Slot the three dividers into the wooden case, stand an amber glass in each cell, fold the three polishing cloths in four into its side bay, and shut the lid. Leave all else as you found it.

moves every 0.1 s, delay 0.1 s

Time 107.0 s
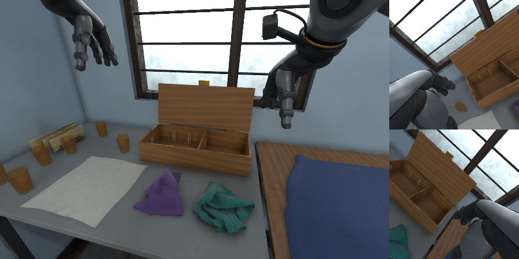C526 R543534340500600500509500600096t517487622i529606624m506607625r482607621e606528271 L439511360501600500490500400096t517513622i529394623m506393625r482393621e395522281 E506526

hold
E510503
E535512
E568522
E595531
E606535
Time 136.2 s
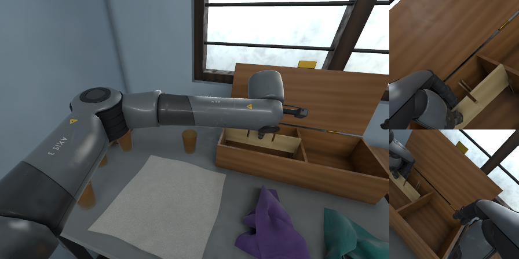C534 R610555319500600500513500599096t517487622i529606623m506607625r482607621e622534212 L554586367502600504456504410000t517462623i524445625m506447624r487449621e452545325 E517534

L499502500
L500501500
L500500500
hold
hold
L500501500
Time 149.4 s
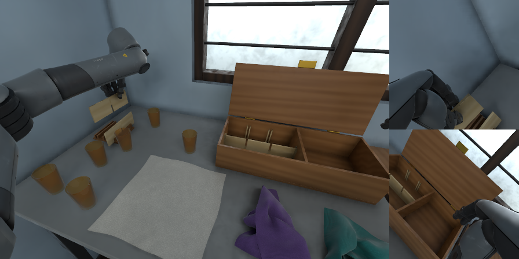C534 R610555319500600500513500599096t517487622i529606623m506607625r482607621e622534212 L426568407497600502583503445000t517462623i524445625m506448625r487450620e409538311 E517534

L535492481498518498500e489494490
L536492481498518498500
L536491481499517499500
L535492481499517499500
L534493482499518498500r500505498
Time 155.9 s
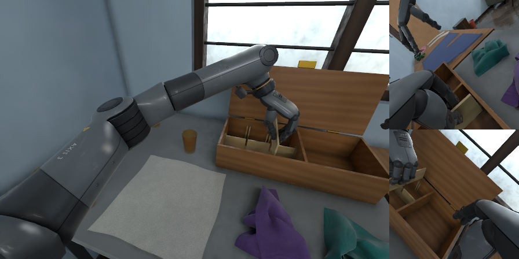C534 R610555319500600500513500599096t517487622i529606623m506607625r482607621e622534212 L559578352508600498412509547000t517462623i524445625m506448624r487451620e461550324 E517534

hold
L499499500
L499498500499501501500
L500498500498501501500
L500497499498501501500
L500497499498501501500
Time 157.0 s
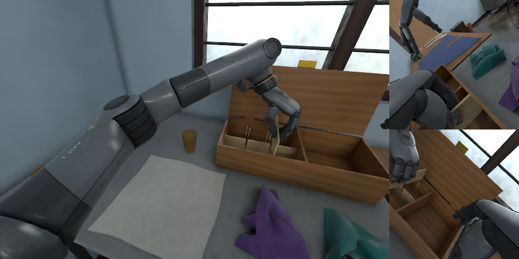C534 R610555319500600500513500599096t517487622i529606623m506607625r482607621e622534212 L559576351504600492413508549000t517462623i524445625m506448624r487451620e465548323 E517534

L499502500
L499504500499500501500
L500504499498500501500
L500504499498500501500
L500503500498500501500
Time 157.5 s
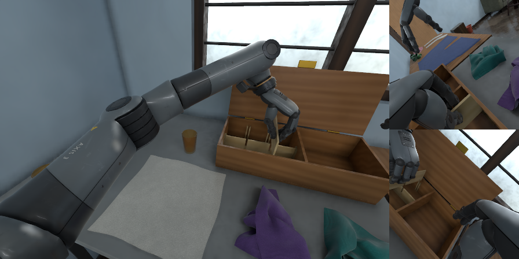C534 R610555319500600500513500599096t517487622i529606623m506607625r482607621e622534212 L559577352504599490413508549000t517462623i524445625m506448624r487451620e466549323 E517534

L500502500498500501500
L500501500
L500501500499500500500
hold
hold
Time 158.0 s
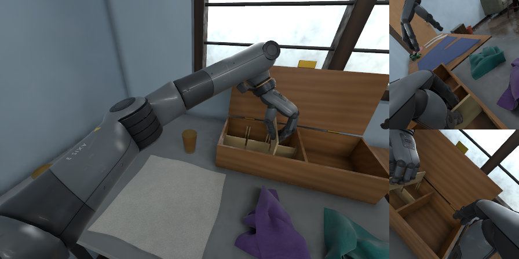C534 R610555319500600500513500599096t517487622i529606623m506607625r482607621e622534212 L559578352503599488413509549000t517462623i524445625m506448624r487451620e467549323 E517534

L500501498
L500502498m500505498
L500502499
L500503499501499500500
L500504498
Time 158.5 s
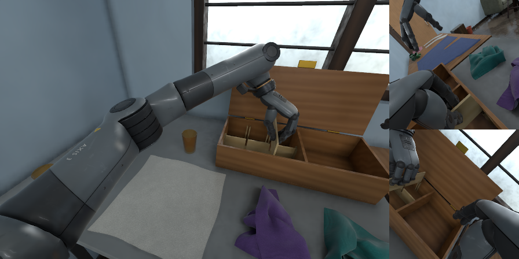C534 R610555319500600500513500599096t517487622i529606623m506607625r482607621e622534212 L559579352503599488413508548000t517462623i524445625m506448624r487451620e467550323 E517534

L500504498501500500500
L500505499
L500506499
L500507499
L499507499
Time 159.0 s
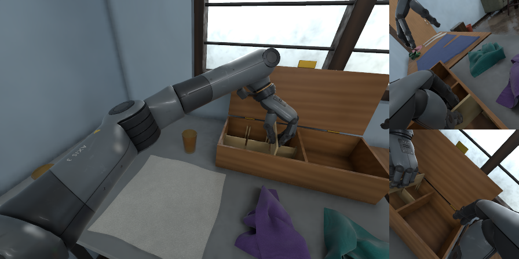C534 R610555319500600500513500599096t517487622i529606623m506607625r482607621e622534212 L560582352503599489413508548000t517462623i524445625m506448624r487451620e466551323 E517534

L499506499
L500506499
L500506499
L500505499
L499504499
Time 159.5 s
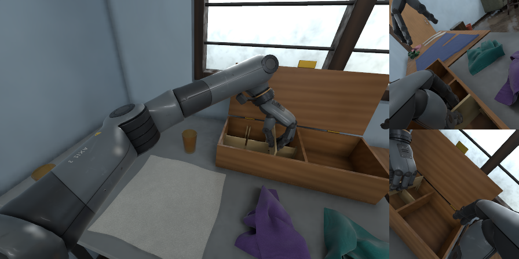C534 R610555319500600500513500599096t517487622i529606623m506607625r482607621e622534212 L560585352503599489413508548000t517462623i524445625m506448624r487451620e466553323 E517534

L499503499
hold
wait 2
L500501499
L500503499
L499506499
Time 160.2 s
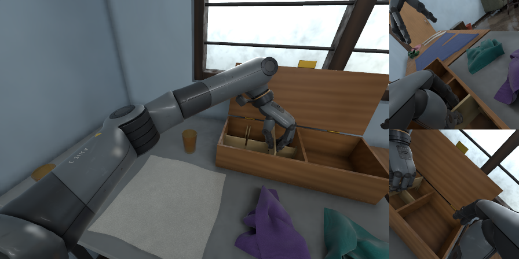C534 R610555319500600500513500599096t517487622i529606623m506607625r482607621e622534212 L560586352503599490413508548000t517462623i524445625m506448624r487451620e465554324 E517534

L499508499e499501501
L499508499e498501501
L500507499e499502501
L500510499
L500512499
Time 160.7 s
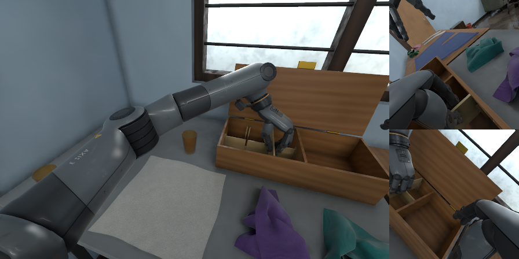C534 R610556319500600500513500599096t517487622i529606623m506607625r482607621e622534212 L560590352504599490413508548000t517462623i524445625m506448624r487451620e465555324 E517534

L500514499
L499516499
L500516500
L500515500
L500514500
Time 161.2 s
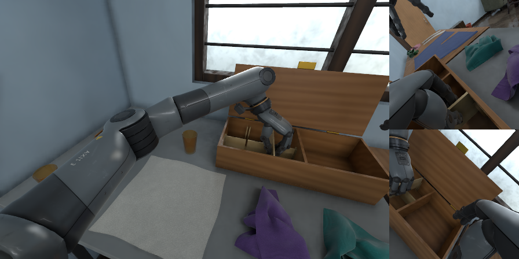C534 R610555319500600500513500599096t517487622i529606623m506607625r482607621e622534212 L560593352504599490413508548000t517462623i524445625m506448624r487451620e465557324 E517534

L500513501t503475489m500507496r500502499
hold
hold
L500506501
L500502501
L500499501
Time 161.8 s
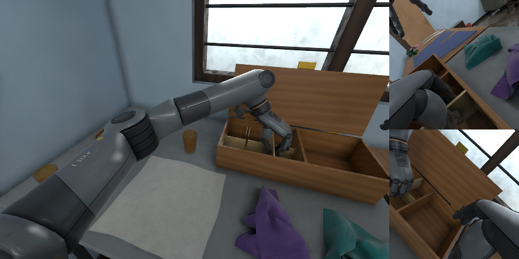C534 R610555319500600500513500599096t517487622i529606623m506607625r482607621e622534212 L560593352503599489413508548000t517462623i524445625m506448624r487451620e465557324 E517534

L500496501
L500496501
hold
L500499500
hold
L500499500501500500500
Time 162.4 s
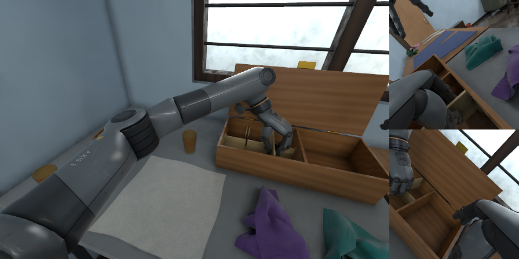C534 R610555319500600500513500599096t517487622i529606623m506607625r482607621e622534212 L560592352503599489413508548000t517462623i524445625m506448624r487451621e465556324 E517534

hold
L500500500500500500500
L499500500499500500500
L499499500
L500499501499500500500
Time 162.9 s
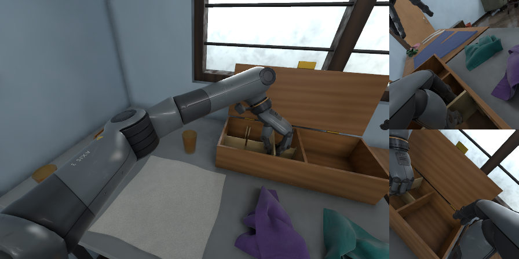C534 R610556319500600500513500599096t517487622i529606623m506607625r482607621e622534211 L559592352503599489413508548000t517462623i524445625m506448624r487451621e465556324 E517534

L500499500499500501500
L500500500
L500502500
L500502500
L500502500
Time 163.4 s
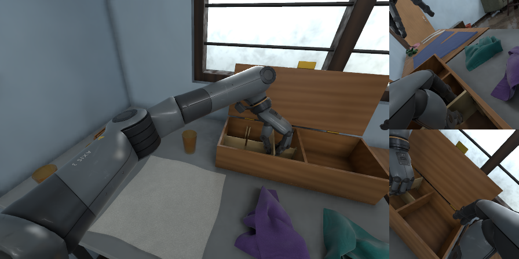C534 R610556319500600500513500599096t517487622i529606623m506607625r482607621e622534212 L559592352502599488413508548000t517462623i524445625m506448624r487451621e466556324 E517534

L500502500
L500502500
L500502500
hold
L500501500
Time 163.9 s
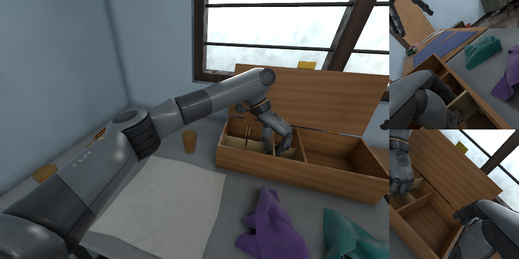C534 R610555319500600500513500599096t517487622i529606623m506607625r482607621e622534212 L560593352502599488413508548000t517462623i524445625m506448624r487451620e466557324 E517534

hold
hold
hold
L500499501
L500498501499500500500
L500498500
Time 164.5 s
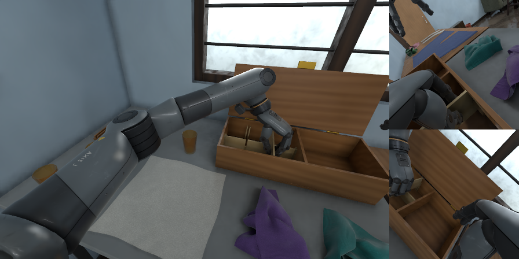C534 R610555319500600500513500599096t517487622i529606623m506607625r482607621e622534212 L559593352502599487413508548000t517462623i524445625m506448624r487451620e466557324 E517534

L500498500499500500500
hold
L500499500499500500500
L500499500498500501500
hold
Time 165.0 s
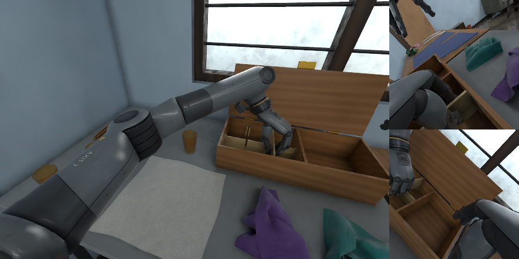C534 R610555319500600500513500599096t517487622i529606623m506607625r482607621e622534212 L559592352501599485413509548000t517462623i524445625m506448624r487451620e467556323 E517534

hold
hold
L499500500
hold
L500501500
L500502500
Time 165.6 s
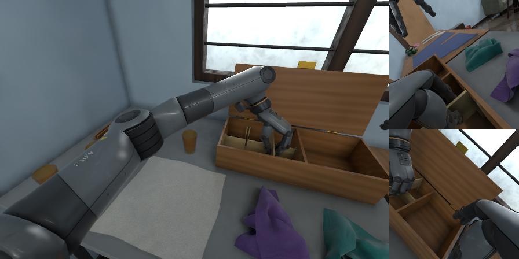C534 R610556319500600500513500599096t517487622i529606623m506607625r482607621e622534211 L559592352501599485413508548000t517462623i524445625m506448624r487451620e467556323 E517534

L500502500
L500502499
hold
L500501500
hold
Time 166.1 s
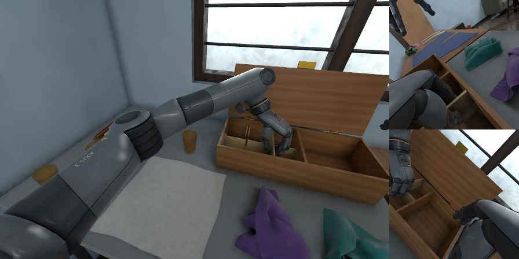C534 R610556319500600500513500599096t517487622i529606623m506607625r482607621e622534211 L559593351501599485413508548000t517462623i524445625m506448624r487451620e467557323 E517534

L500501500
hold
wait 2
L499500500
L499501500
L500503500
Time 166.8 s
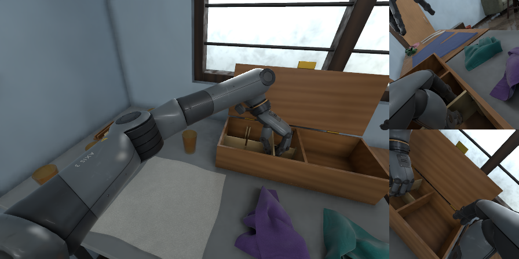C534 R610556319500600500513500599096t517487622i529606623m506607625r482607621e622534211 L559594352501599485413508548000t517462623i524445625m506448624r487451620e467557323 E517534

L500504500
L500504500
L500503500
L500503499
L500503499
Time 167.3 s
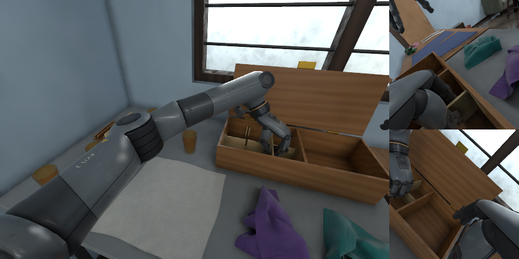C534 R610556319500600500513500599096t517487622i529606623m506607625r482607621e622534211 L559596352501599485413508548000t517462623i524445625m506448624r487451620e467558323 E517534

L500502500
L500501500
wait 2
Lt502481492i499512495m500505497
Lt500493498i500504499m500502499r500501500
Lt500501500i500499500m500499500r500499500
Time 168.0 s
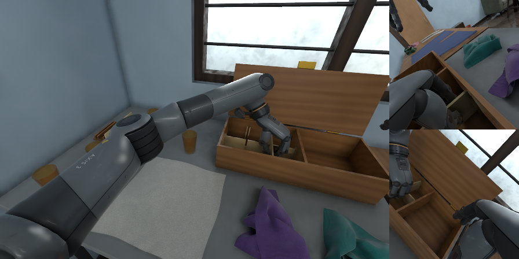C534 R610556319500600500513500599096t517487622i529606623m506607625r482607621e622534211 L560597352501599485413508548000t517462623i524445625m506447624r487450621e467559323 E517534

Lt500501500i500499500m500499500r500499500
Lt500502500i500498500m500498500r500498500
Lt500502500i500498500m500498500r500497500
Lt500505500i501494500m500493500r499493500
Lt500506500m500492500r499491500
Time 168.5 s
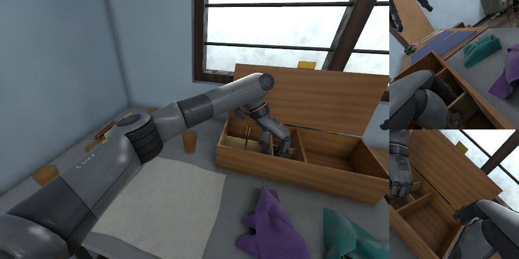C534 R610556319500600500513500599096t517487622i529606623m506607625r482607621e622534211 L560597352501599485413508548007t517466623i525441625m506444624r487446621e467559323 E517534

Lt500504500m500493500
Lr499493500
hold
hold
hold
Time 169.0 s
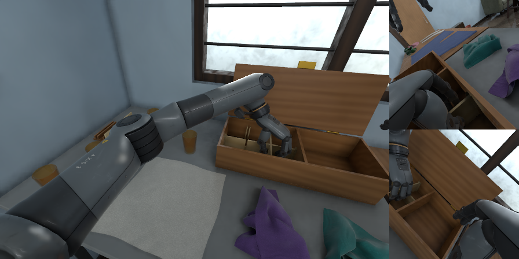C534 R610556319500600500513500599096t517487622i529606623m506607625r482607621e622534211 L560597352501599485413508548017t517470623i525437625m506437624r486436621e467559323 E517534

hold
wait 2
L499494500
L499487500
L499483500e500489501
L499482501500499500500i500499499m500499500
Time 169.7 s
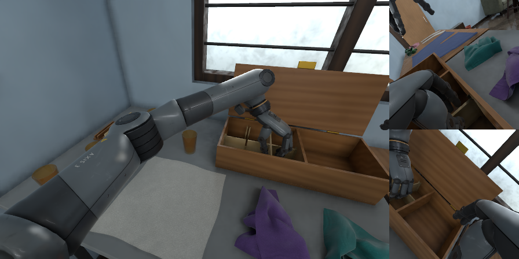C534 R610555319500600500513500599096t517487622i529606623m506607625r482607621e622534212 L559592351501599485413508548017t517470623i525437625m506437624r486436621e467556323 E517534

L497481501502492501500
L496481501505486501500t500501500i500499500m500499500r500499500
L494482501506484501500
L493482501505483502500i500499500m500499500r500498500
L492483501505483502500i500499500e476483501
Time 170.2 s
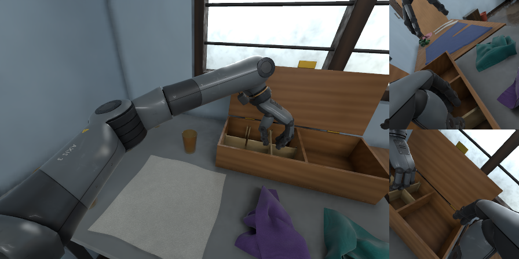C534 R610555319500600500513500599096t517487622i529606623m506607625r482607621e622534212 L557582353501600493403503526019t517471623i525436625m506436625r486435621e456550325 E517534

L491484502505484501500t500501500m500499500
L488486503504484501500
L483488505503483501500
L479491507501482501500
L476494508500482500500
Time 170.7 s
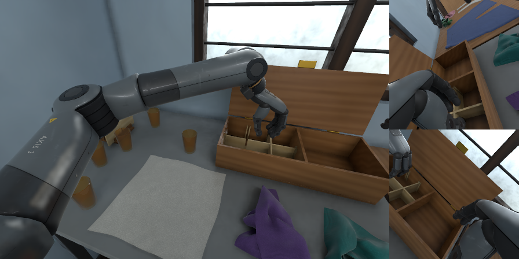C534 R610555319500600500513500599096t517487622i529606623m506607625r482607621e622534212 L549574355500600500400500493021t517472623i525435625m506435625r486434621e443542324 E517534

L473495509500482500500
L472496510500483500500e473490493
L472496510500483500500e474491492
L473495510500482500500
L473495510500482500500
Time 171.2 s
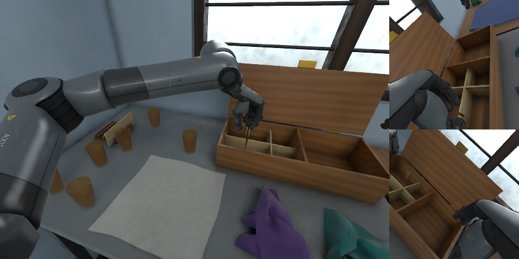C534 R610555319500600500513500599096t517487622i529606623m506607625r482607621e622534212 L534572360501600500408500460021t517472623i525435625m506435625r486434621e428539320 E517534

L472495509500483501500
L472496509500483501500
L473496510500482500500
L473496510500482500500
L472495510500483501500
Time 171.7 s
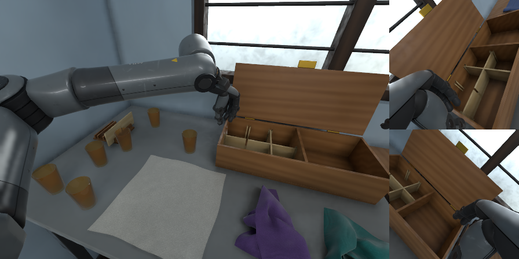C534 R610555319500600500513500599096t517487622i529606623m506607625r482607621e622534212 L518569366501600500427500431021t517472623i525435625m506435625r486434621e417536315 E517534

L472495509500483501500e486493490
L473495509500483500500e487493490
L473496509500482500500
L472496510500482500500
L472497510500483501500
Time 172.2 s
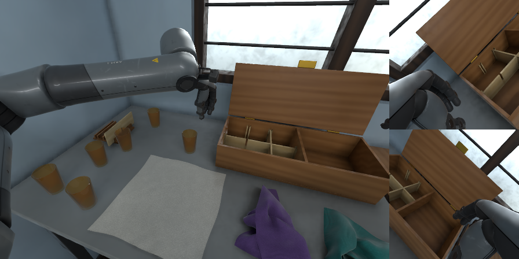C534 R610555319500600500513500599096t517487622i529606623m506607625r482607621e622534212 L503567371501600500454500411021t517472623i525435625m506435625r486434621e410534310 E517534

L473497511500483501500
L474499511500482500500
L474500512500482500500
L474501513500483501500
L475501513500483501500
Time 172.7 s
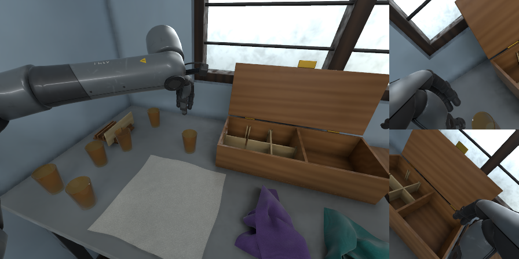C534 R610555319500600500513500599096t517487622i529606623m506607625r482607621e622534212 L488566378500600500487500401021t517472623i525435625m506435625r486434621e406534307 E517534

L475502513500482500500e499497498
L475502513500482500500
L475501513500482501500
L475502513500483501500
L475502513501483500500
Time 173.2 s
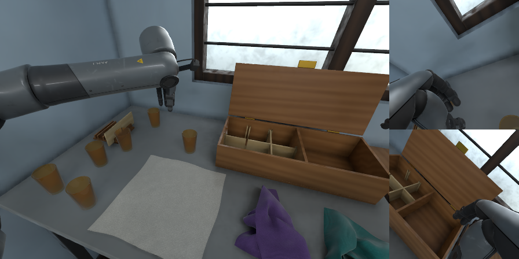C534 R610555319500600500513500599096t517487622i529606623m506607625r482607621e622534212 L474567385500600499521499402021t517472623i525435625m506435625r486434621e406534307 E517534

L474502513501482500500
L474502513500482501500
L475502513500483501500
L475502513500483501500
L475501513500482500500e506498504
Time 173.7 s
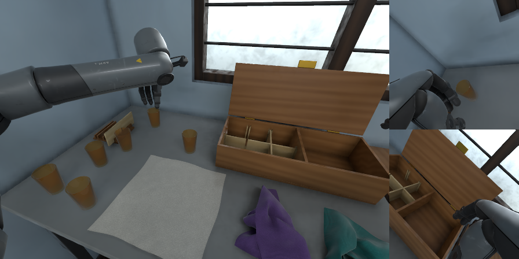C534 R610555319500600500513500599096t517487622i529606623m506607625r482607621e622534212 L460569392500600500552500415021t517472623i525435625m506435625r486434621e407535308 E517534

L475501513500482500500
L475501513501483501500
L474504514501483501500
L473506515500483500500
L470510516500485501500
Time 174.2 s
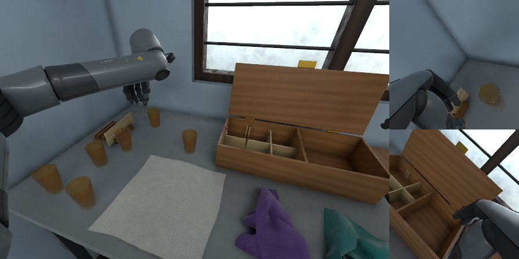C534 R610555319500600500513500599096t517487622i529606623m506607625r482607621e622534212 L445570400500600500578499437021t517472623i525435625m506435625r486434621e410536311 E517534

L469513517501487503500
L468516517502488503500
L469518517502489503500e506506505
L473520515502490502500
L480521512502492502500
